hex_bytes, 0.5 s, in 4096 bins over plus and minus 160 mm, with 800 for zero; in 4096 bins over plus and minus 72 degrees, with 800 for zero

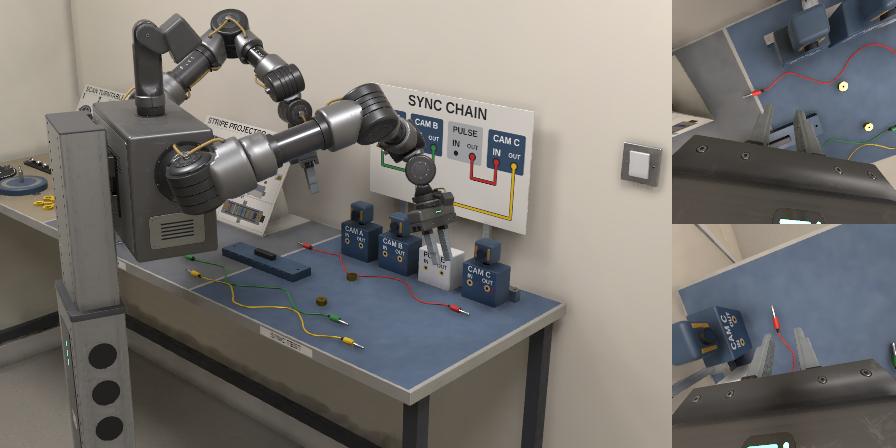R 245 791 1978, 24 93 -29, -76 0 -65, 29. L -59 724 2313, 22 98 4, 20 0 -98, 29. Base. Camera 1745, 0 34 94, 100 0 0

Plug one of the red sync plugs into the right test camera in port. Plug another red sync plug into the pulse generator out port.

7987948B77FA8087F0BD37DD74299E91B8523CEBCA800800800
